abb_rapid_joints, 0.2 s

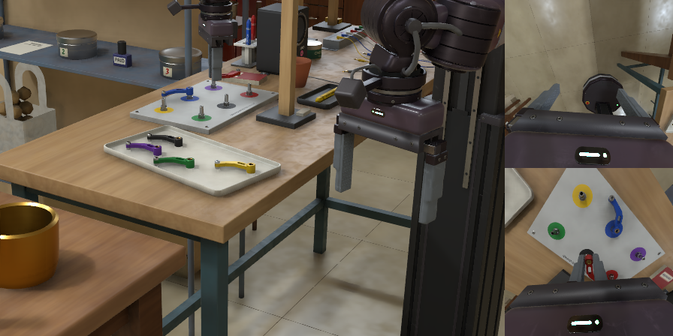R joints -2 95 -97 95 9 0 -62, 29 -546 84, 1 0 -100, -47 -88 0, 15. L joints 8 -7 14 92 -47 -102 33, 472 217 182, 0 0 -100, 0 -100 0, 110. Torso joints 945. Base. Camera 1220 732 578, -66 -65 -38, -70 71 2
T_ROB_R: MoveAbsJ [-1.6,94.9,-97.0,95.1,9.0,-0.2,-62.5], vmax, fine, tool0;
T_ROB_R: g_MoveTo 14.7;
T_ROB_L: MoveAbsJ [8.3,-7.3,14.0,92.2,-46.6,-102.3,33.0], vmax, fine, tool0;
T_ROB_L: g_MoveTo 110.0;
Set_torso [944.8];
Set_base [0.0,0.0,0.0];

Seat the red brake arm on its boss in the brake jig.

T_ROB_R: MoveAbsJ [-6.2,92.0,-101.8,91.3,18.3,0.7,-61.5], vmax, fine, tool0;
T_ROB_R: g_MoveTo 0.0;
T_ROB_L: MoveAbsJ [8.3,-7.2,14.0,92.1,-46.6,-102.3,33.0], vmax, fine, tool0;
